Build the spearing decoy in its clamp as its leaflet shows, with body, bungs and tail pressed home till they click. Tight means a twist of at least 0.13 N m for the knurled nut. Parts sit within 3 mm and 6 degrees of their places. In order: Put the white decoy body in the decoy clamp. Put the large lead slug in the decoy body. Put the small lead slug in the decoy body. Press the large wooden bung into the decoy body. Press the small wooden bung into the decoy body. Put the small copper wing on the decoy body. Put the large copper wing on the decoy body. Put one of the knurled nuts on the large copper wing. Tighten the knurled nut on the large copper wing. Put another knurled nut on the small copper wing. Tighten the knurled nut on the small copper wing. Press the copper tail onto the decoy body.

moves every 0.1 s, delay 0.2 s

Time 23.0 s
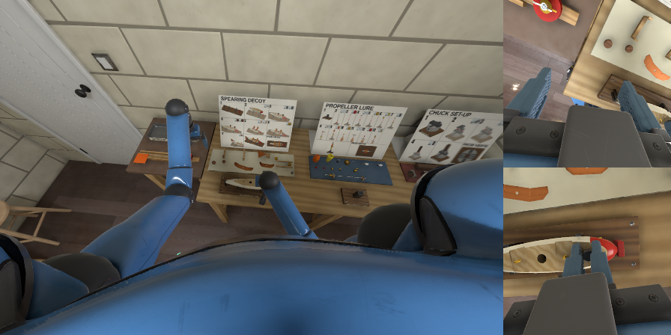C561 R516695337501592540600500497014e556651246 L432665369500600500599500515094e439631294

hold
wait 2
R500494500
R502488501
R513487507
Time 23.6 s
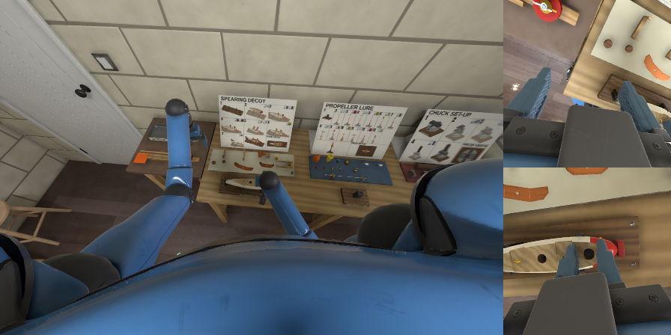C561 R516694337501592540600500497027e556651246 L432665369500600500599500515094e439631294

R525489513
R535495519499501500500
R541503522
R544508524
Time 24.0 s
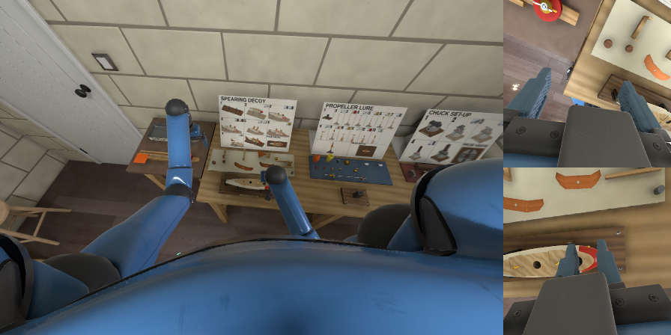C561 R524689342500592539600501497027e555651246 L432665369500600500599500515094e440631294

R544511524500501499500
R542514523
R540517522499501499500
R533520518
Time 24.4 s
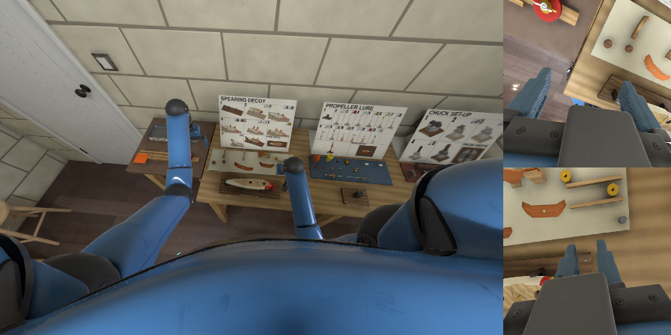C561 R543693352501592538600501496027e552651250 L432665369500600500599500515094e439631294

R525521514
R517519509
R510515504500501500500
R504508502
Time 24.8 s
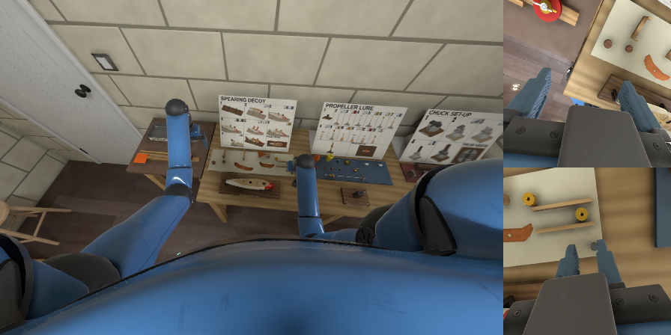C561 R556702359502593537600500495027e552651257 L432665369500600500599500515094e439631293

hold
hold
hold
R500504499
R499508499
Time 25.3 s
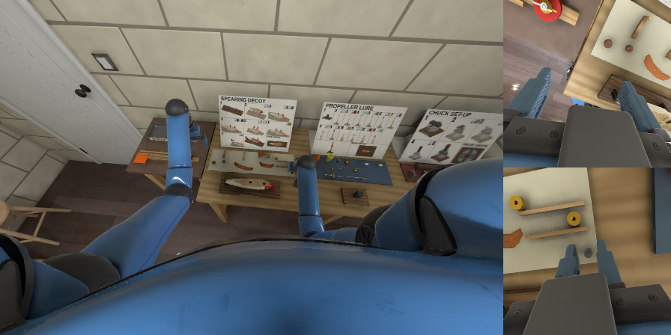C561 R558705361502593537600500494027e552651259 L432665369500600500599500515094e439631294

R499509499
R500507500500500500473
R500504500
hold
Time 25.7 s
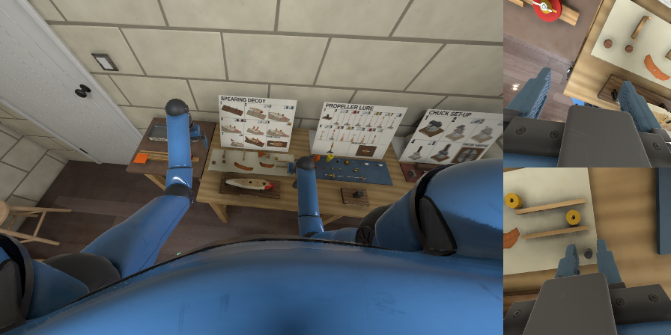C561 R557708360502593537600500494027e552651258 L432665369500600500599500515094e439631294

hold
hold
hold
hold
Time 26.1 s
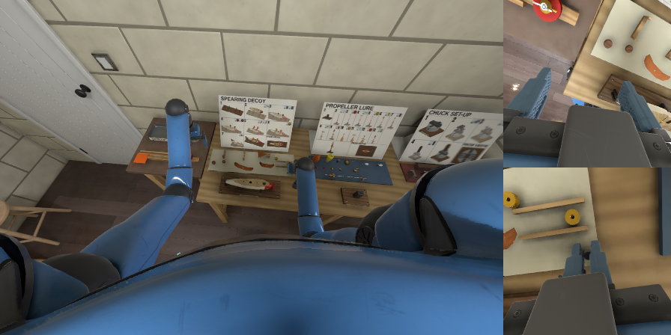C561 R558709360502593537600500494012e552651259 L432665369500600500599500515094e439631294

hold
R500494500
R499487499
R495478498500499500500
R488471496500498500500
R478468492500497500500
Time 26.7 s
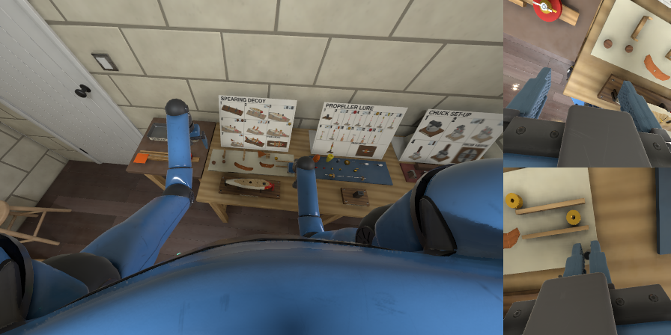C561 R557706360502593537600500494012e552651258 L432665369500600500599500515094e439631293

R469469489500496500500
R463477487500496500500
R459484485500496500500
R456490484499496500500
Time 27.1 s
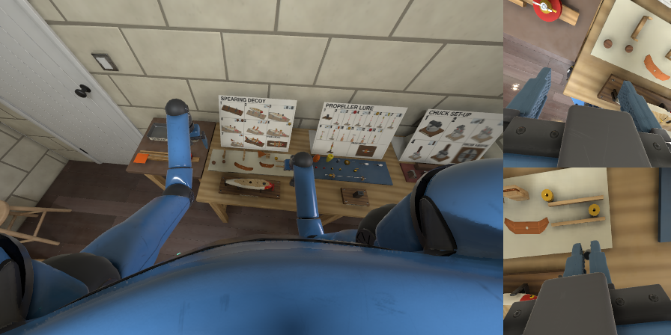C561 R548693357501593538600500499012e551651256 L432665369500600500599500515094e439631294

R455493484499497501500
R455495484500497501500
R454495484500496501500
R454497484500496501500
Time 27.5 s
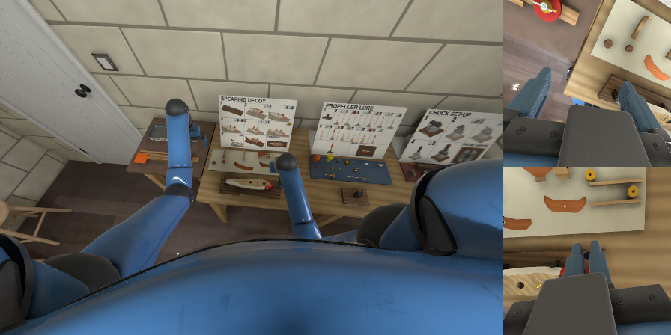C561 R529688350499593537600500504012e552651253 L432665369500600500599500515094e439631294

R456500484500496501500
R461504486499497500500
R468508489499497500500
R477510493
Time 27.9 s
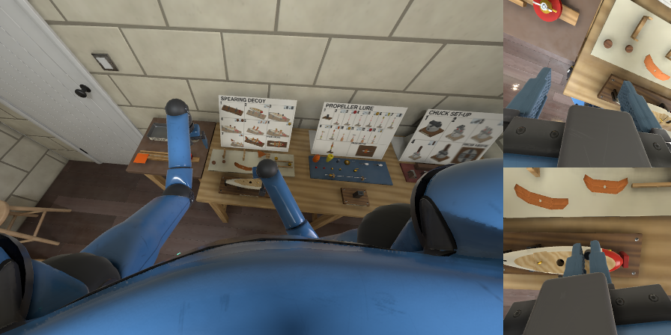C561 R510686343496593538600500509012e551651254 L432665369500600500599500515094e439631294

R485510495500499501500
R493508497500499501500
R499505499
hold
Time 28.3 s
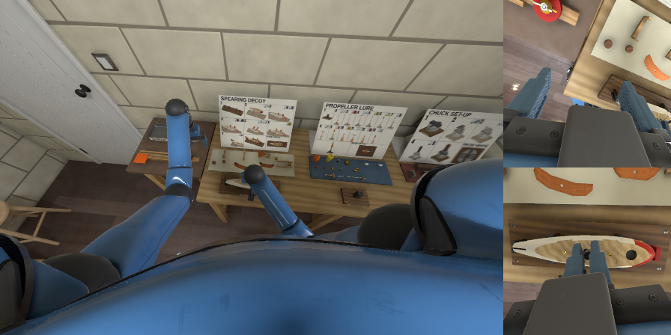C561 R499690339496593537599500512012e550651256 L432665369500600500599500515094e440631293

hold
hold
R500501499
R500502499
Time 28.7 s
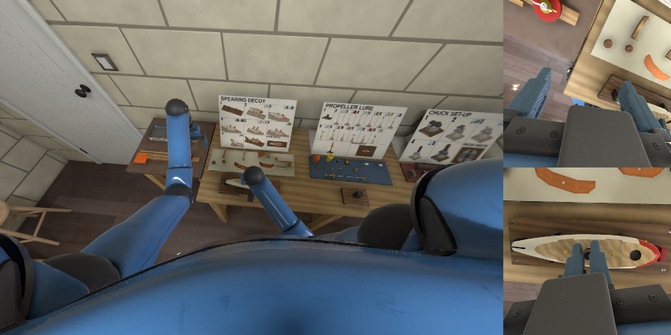C561 R498692339495593537599501513012e550651255 L432665369500600500599500515094e439631294

R500503500
R500504500
R500505500
R500505500
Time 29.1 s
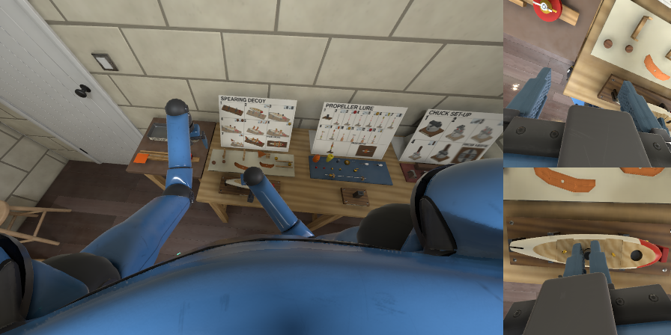C561 R498693339495593537599500513012e550651255 L432665369500600500599500515094e439631294

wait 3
R500500500500500500513
hold
R500499500
hold
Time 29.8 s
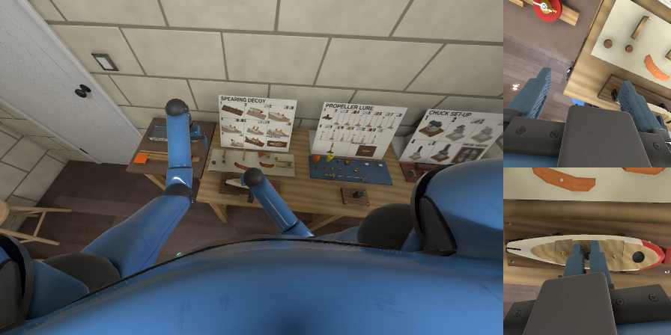C561 R498695339495593537599500513012e550651255 L432665369500600500599500515094e439631294

hold
hold
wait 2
R500494500 L504507502502501500460
R501487500 L509515505505502500460
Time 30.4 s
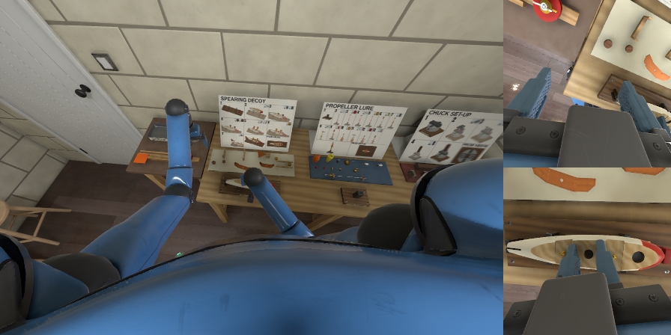C561 R498695339495593537599500513025e550651255 L432665369500600500599500515094e439631294

R506478500500501500500 L512523506508503500460
R514471502501503500500 L513529507509503500500
R524470504501504500500 L514536507510503501460
R534473505501505500500 L515540508512504501467
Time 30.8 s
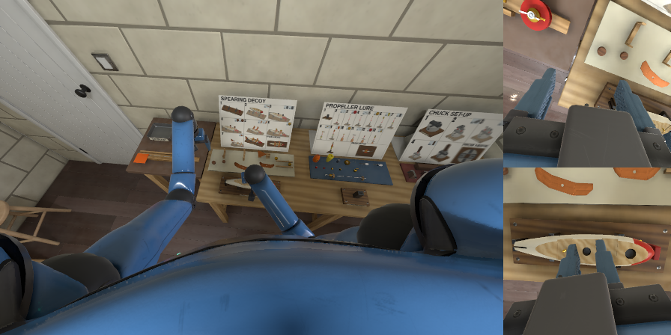C561 R500687339495593537599501512025e550651255 L436673371500600508599499511075e441634290

R541479506501505499500 L513542508513504501500
R544486506501504499500 L511542507512504501500
R546491506501504499500 L508537505511504501500
R547494507501505499500 L504531504510503501500
